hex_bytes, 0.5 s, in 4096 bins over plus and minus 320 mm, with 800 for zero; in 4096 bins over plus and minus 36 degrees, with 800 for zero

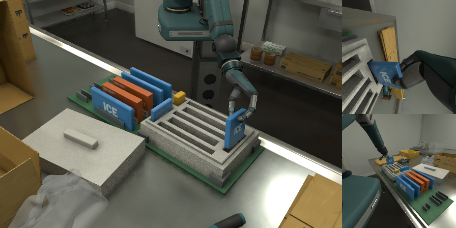R 210 571 751, -33 71 -62, 79 -15 -59, 12, tips 16 34 124, 21 61 125, 4 61 124. Base. Camera 745, 1 60 80, 100 -2 0

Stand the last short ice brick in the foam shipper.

8357F18047F38077FDFEE800800800800800800800800800800800800
